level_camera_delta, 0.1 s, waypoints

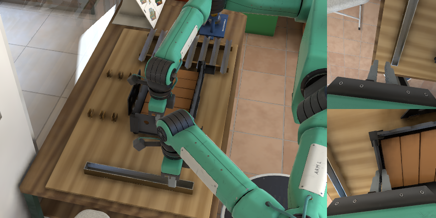R 7 1024 975, 0 100 1, 22 -1 98, 4. L 46 979 714, 1 100 0, 21 0 98, 18. Base. Camera 1121, 1 71 71, 100 -2 0

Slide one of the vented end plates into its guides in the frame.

R500501500500500500514 L500500500 B500501500
